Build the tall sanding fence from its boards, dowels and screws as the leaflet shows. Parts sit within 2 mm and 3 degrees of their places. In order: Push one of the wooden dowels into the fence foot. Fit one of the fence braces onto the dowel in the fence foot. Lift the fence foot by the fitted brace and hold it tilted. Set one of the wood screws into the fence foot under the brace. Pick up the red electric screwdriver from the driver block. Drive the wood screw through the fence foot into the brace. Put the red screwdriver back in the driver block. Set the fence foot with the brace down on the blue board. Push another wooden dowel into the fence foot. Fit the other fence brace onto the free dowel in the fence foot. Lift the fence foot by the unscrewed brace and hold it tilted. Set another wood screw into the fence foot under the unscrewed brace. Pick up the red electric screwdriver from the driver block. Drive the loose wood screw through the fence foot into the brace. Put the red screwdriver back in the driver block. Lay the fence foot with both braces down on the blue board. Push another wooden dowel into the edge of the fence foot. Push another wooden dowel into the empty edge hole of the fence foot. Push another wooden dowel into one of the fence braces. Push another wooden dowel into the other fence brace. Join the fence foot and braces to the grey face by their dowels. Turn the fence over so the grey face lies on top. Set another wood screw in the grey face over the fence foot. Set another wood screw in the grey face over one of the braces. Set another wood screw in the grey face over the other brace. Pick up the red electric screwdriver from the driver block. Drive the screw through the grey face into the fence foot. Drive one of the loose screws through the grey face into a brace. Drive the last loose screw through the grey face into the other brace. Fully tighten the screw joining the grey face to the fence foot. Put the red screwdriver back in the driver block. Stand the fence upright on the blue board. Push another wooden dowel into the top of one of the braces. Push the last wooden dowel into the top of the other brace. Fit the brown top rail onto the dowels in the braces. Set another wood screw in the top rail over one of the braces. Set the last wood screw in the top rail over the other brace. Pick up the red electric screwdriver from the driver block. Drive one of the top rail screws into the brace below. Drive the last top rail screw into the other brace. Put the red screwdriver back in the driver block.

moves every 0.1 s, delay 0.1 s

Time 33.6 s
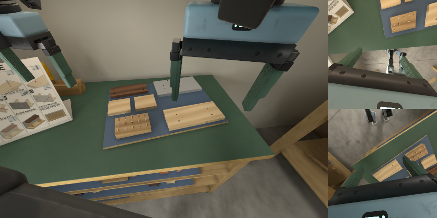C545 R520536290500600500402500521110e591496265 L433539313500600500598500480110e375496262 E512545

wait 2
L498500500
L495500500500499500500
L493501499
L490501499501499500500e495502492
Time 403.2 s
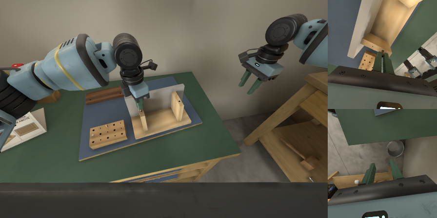C550 R586586347500600499468501595040e621526280 L475592329501600497557497418006e406548300 E500550

L500507500
L500505500
hold
hold
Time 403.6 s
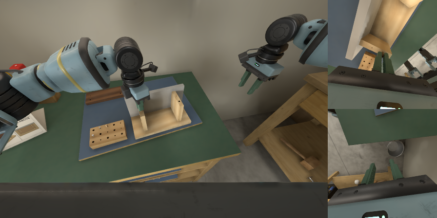C550 R586586347500600499468501595040e621526280 L475593329501600498557497418006e406549300 E500550

L500503500500500500510
L499503500
hold
hold
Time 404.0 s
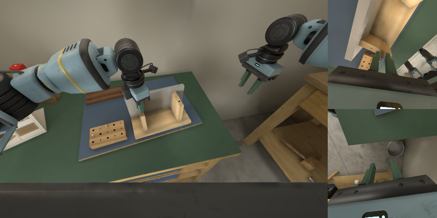C550 R586586347500600499468501595040e621526280 L475594329501600498557497418016e406550299 E500550

L500496500
L500492500
L501489501
L501488501
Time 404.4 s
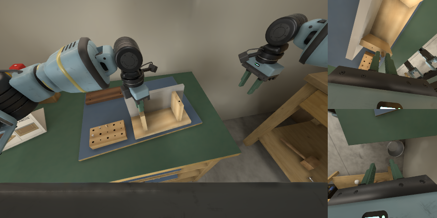C550 R586586347500600499468501595040e621526280 L475593329501600498557497418016e406549300 E500550

L500490500
L500495500
hold
L500500500500500500484
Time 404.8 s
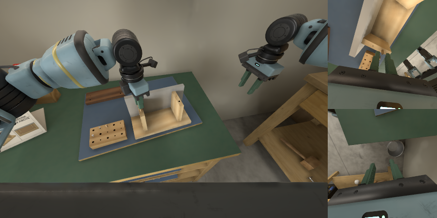C550 R586586347500600499468501595040e621526280 L475589329501600498557497418016e406547300 E500550

hold
hold
hold
L500501500
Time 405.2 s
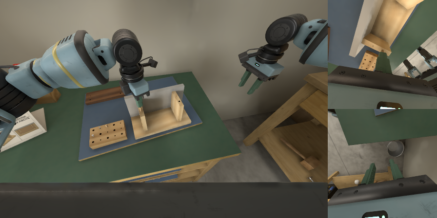C550 R586586347500600499468501595040e621526280 L475589329501600498557497418000e406547300 E500550

L500507500
L500513500
L500515500
L500517500
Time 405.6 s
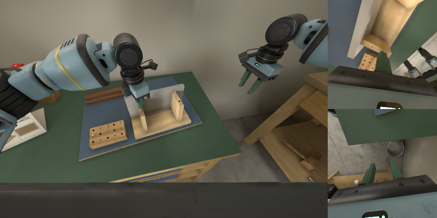C550 R586586347500600499468501595040e621526280 L475591329502600498557498418000e406549300 E500550

L500522500
L500524500
L500525501
L500525501
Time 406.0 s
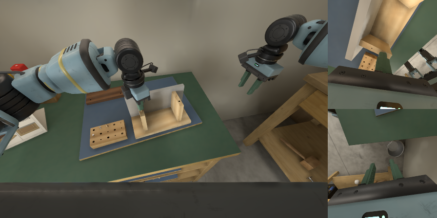C550 R586586347500600499468501595040e621526281 L476594330502600499557498418000e406551300 E500550

L499524501
L499522500e499506499
L499513500
L499505500
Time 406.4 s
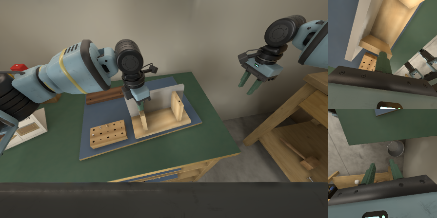C550 R586586347500600499468501595040e621526281 L476595330502600499557498418000e406550300 E500550

L499503500
hold
hold
hold
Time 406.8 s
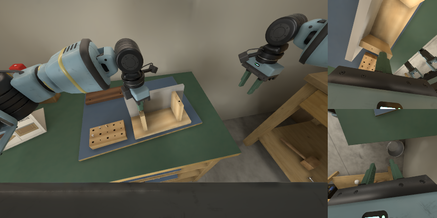C550 R586586347500600499468501595040e621526280 L475594329501600498557498418000e406550300 E500550

L493493499499497500500
L484487499499494500510
L469497498500489500508
L456515495500485501508
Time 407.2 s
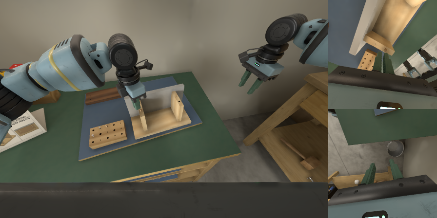C550 R586586347500600499468501595040e621526279 L471591329502600498562497422010e403549299 E500550

L450524495500483501500
L450525495501482500513
L450525495501482500500e462507470
L451526495500482500500e466505470
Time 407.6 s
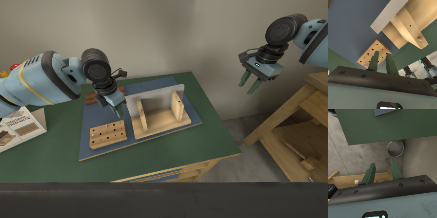C550 R586586347500600499468501595040e621526279 L449601327501600499580499441021e387553288 E500550

L458532496500485501500
L469536497500489501500
L483525498500494500500
L495510499
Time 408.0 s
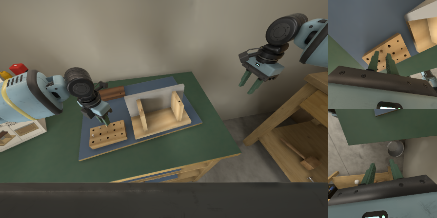C550 R586585347500600499468501595040e621526279 L433614325500600499591500458021e375556277 E500550

hold
L501501500
hold
hold
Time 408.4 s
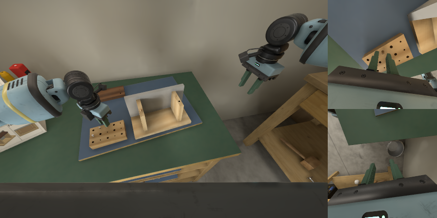C550 R586585347500600499468501595040e621526279 L433615325500600499591499459021e374557276 E500550

L500500500
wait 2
L501504500
L501509500501500500500
L501511500
L500509500
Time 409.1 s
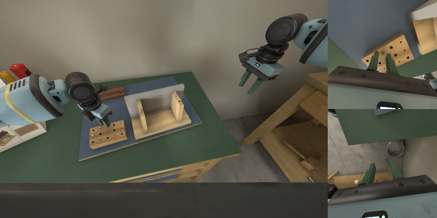C550 R586586347500600499468501595040e621526279 L433617325500600500591500458021e374558276 E500550

L500505500
L500502500
hold
L500501500500500500479
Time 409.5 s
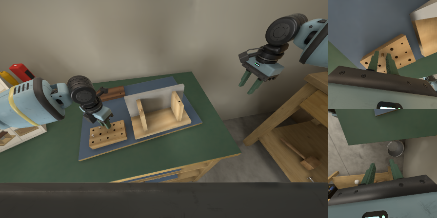C550 R586586347500600499468501595040e621526280 L433620325500600500591500459021e375559276 E500550

hold
hold
hold
hold
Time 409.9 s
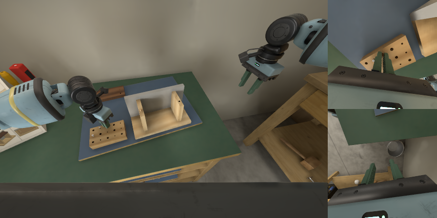C550 R586586347500600499468501595040e621526280 L433620325500600500591500459006e375559276 E500550

L500500500
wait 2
L500488500
L501474500
L506461501
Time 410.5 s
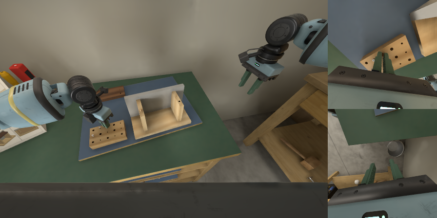C550 R586586347500600499468501595040e621526279 L433618325500600500591500459006e374559276 E500550

L512454502499501501500e508481512
L520453505499502501500e514479518
L528457507500503500500
L537467508500503500500
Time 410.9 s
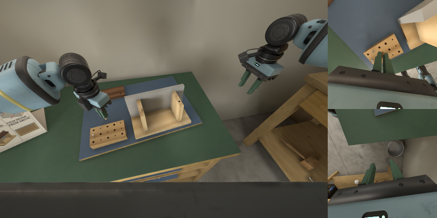C550 R586586347500600499468501595040e621526280 L438600326500600500590500457006e378552281 E500550

L544476510500504500500
L549486511500505500500
L551491512500505500500
L552495512500505500500e545493525
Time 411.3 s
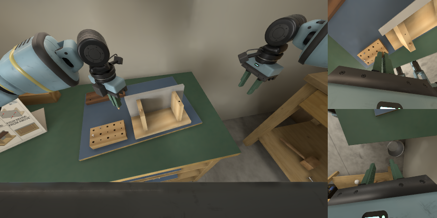C550 R586586347500600499468501595040e621526280 L456589330500600499588500452006e392548293 E500550

L552496512501505500500
L552496512501505500500
L552496512500505499500
L552496512500505499500
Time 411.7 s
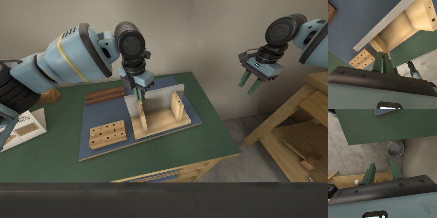C550 R586586347500600499468501595040e621526280 L479586336500600499584500445006e412545302 E500550

L551496512501505500500
L551496512501505500500e553490504
L550498511501504500500e553491501
L543509510501504499500e545499498
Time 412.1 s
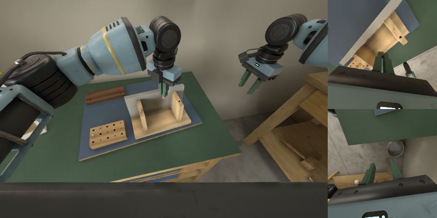C550 R586586347500600499468501595040e621526280 L501585341500600499579499439006e435542306 E500550

L532521507500503499500
L517516505
L504508502
R500500500
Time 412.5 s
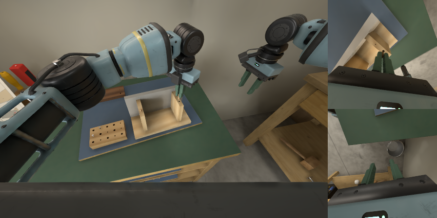C550 R586586347500600499468501595040e621526280 L515590344501600498577498436006e450543305 E500550

L499501500
hold
hold
hold
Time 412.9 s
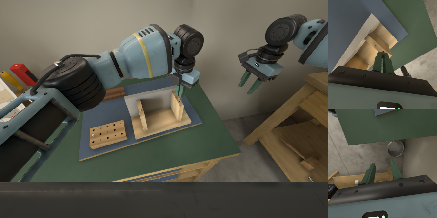C550 R586586347500600499468501595040e621526280 L515591344501600499577498436006e450544305 E500550

hold
L501500498500501501500
L502501496500501502500
L502503497500500502500
L501505499
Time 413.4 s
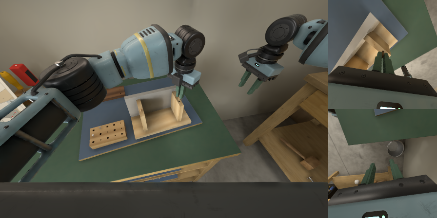C550 R586586347500600499468501595040e621526280 L516591343500600499576499435006e451544305 E500550

L500508500
L500510500
L500507499
hold
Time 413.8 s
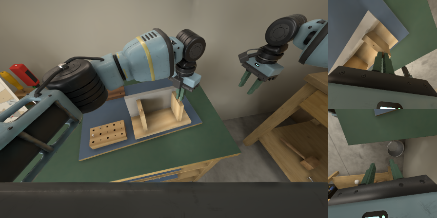C550 R586586347500600499468501595040e621526280 L516594343499600499577500436006e451545305 E500550

hold
hold
L500503499500500500510
hold
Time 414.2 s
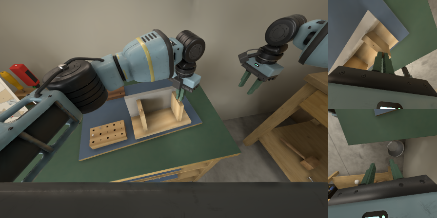C550 R586586347500600499468501595040e621526280 L516594343499600499577500436006e451545305 E500550

hold
L500500501
L500499501
L500495500
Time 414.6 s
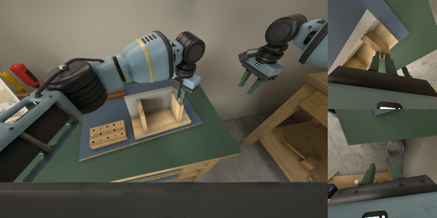C550 R586586347500600499468501595040e621526280 L516595343499600499577500436016e451546305 E500550

L500490500
L500488500
L500489500
L500493500
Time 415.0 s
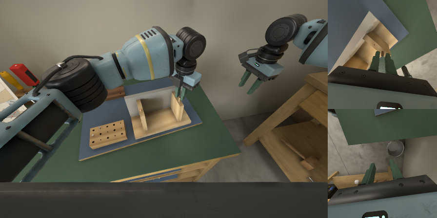C550 R586586347500600499468501595040e621526280 L516591343499600499577500436016e451544305 E500550

hold
hold
L500500500500500500484
hold
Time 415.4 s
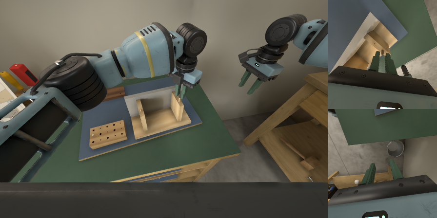C550 R586586347500600499468501595040e621526280 L516589343499600499577500436016e451543305 E500550

hold
hold
L500501500
L500506500
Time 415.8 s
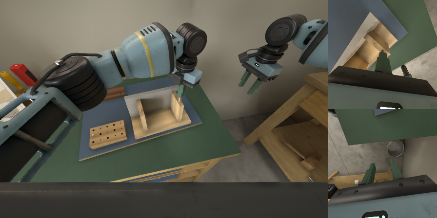C550 R586586347500600499468501595040e621526280 L516589343499600499577500436000e451543305 E500550

L500512500
L500515500
L500517500
L500522500
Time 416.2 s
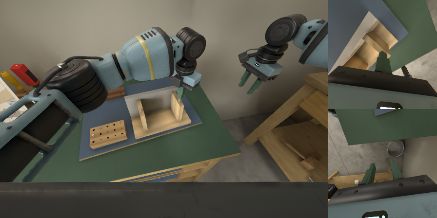C550 R586586347500600499468501595040e621526280 L516593343499600500577500436000e451545305 E500550

L500524500
L500525500
L500525500
hold
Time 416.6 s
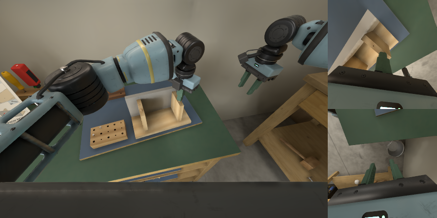C550 R586586347500600499468501595040e621526281 L516595344499600500577501436000e451547306 E500550

L500521500
L500513500e500502501
L500505500
L500503501
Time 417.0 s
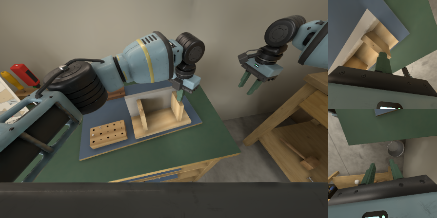C550 R586586347500600499468501595040e621526280 L516595343499600499577500436000e451546305 E500550

hold
hold
hold
hold
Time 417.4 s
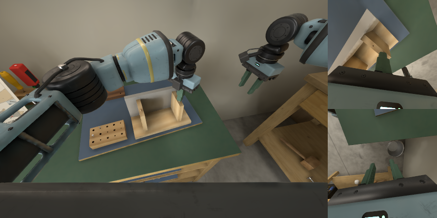C550 R586585347500600499468501595040e621526280 L516595343499600499577500436000e451545305 E500550

L500491501
L500479501
L500468500
L500467499
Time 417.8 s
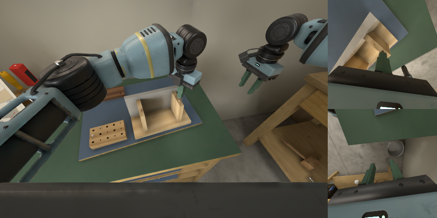C550 R586586347500600499468501595040e621526279 L516589343499600499577500436000e451543304 E500550

L500478499
hold
L500501501
hold
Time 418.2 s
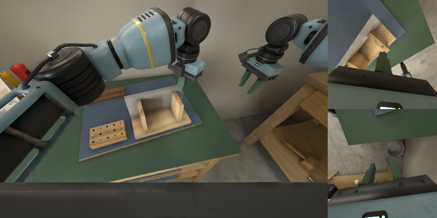C550 R586586347500600499468501595040e621526280 L516581343499600499576500436000e452538304 E500550

B500501499
B498505489
B495512472
B492519455
